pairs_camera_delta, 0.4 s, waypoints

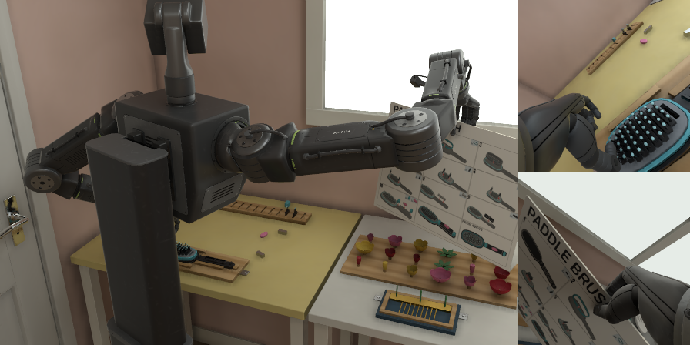R 473 -103 1380, 4 92 40, 68 -32 66, 0, tips 12 30 105, 16 42 105, 4 41 103, -11 38 102, -23 41 92. L -281 210 1812, 4 92 39, -40 37 -84, 28, tips 13 -11 91, 13 -68 91, 5 -36 62, -8 -34 56, -18 -33 50. Base. Camera 1758, -4 -92 -40

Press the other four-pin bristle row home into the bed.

R: position x=-1 y=-1 z=-1 rotation rx=+0.0 ry=+0.0 rz=-0.1 thumb thumb_x=+0 thumb_y=+15 thumb_z=-6 index index_x=+0 index_y=-10 index_z=-4 middle middle_x=+0 middle_y=-1 middle_z=-1 ring ring_x=+1 ring_y=-2 ring_z=-1 little little_x=+0 little_y=+0 little_z=+0 | L: position x=+26 y=-3 z=-13 rotation rx=+0.4 ry=+0.0 rz=-0.2 grip=+1 thumb thumb_x=+0 thumb_y=+0 thumb_z=+0 index index_x=+0 index_y=+0 index_z=+0 middle middle_x=+0 middle_y=+0 middle_z=+1 ring ring_x=+0 ring_y=+0 ring_z=+0 little little_x=+0 little_y=+0 little_z=+1 | base forward=+0 left=+0 turn_left=+0.0
